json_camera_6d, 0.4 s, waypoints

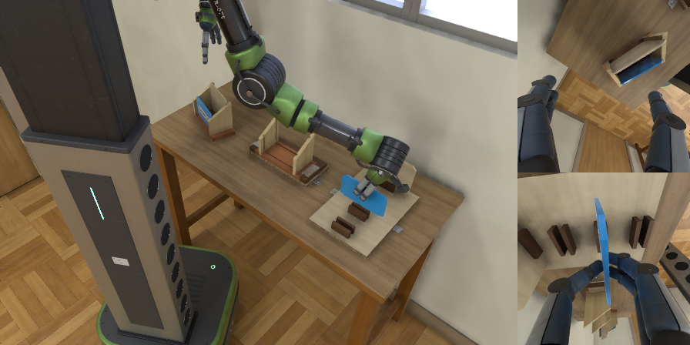R 296 54 1181, -23 57 79, -68 49 -55, 0, tips 0 -7 144, 12 8 146, -12 9 146. L -171 -440 1504, 1 73 69, -19 68 -71, 126, tips 0 75 145, 12 -74 147, -12 -74 147. Base. Camera 968, -1 -73 -69
{"right": {"position": [0.296, 0.054, 1.181], "rotation": [0.698, 0.662, -0.274, -0.679, 0.488, -0.548], "gripper": 0.000, "thumb": [0.000, -0.007, 0.144], "index": [0.012, 0.008, 0.146], "middle": [-0.012, 0.009, 0.146]}, "left": {"position": [-0.171, -0.440, 1.504], "rotation": [0.981, 0.126, -0.148, -0.193, 0.675, -0.712], "gripper": 0.126, "thumb": [0.000, 0.075, 0.145], "index": [0.012, -0.074, 0.147], "middle": [-0.012, -0.074, 0.147]}, "base": [0.000, 0.000, 0.000]}

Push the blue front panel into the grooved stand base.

{"right": {"position": [0.201, -0.054, 1.216], "rotation": [0.696, 0.664, -0.275, -0.670, 0.462, -0.580], "gripper": 0.000, "thumb": [0.000, 0.014, 0.132], "index": [0.012, -0.010, 0.138], "middle": [-0.012, -0.009, 0.138]}, "left": {"position": [-0.171, -0.440, 1.504], "rotation": [0.981, 0.125, -0.148, -0.193, 0.676, -0.711], "gripper": 0.126, "thumb": [0.000, 0.075, 0.145], "index": [0.012, -0.074, 0.147], "middle": [-0.012, -0.074, 0.147]}, "base": [0.000, 0.000, 0.000]}
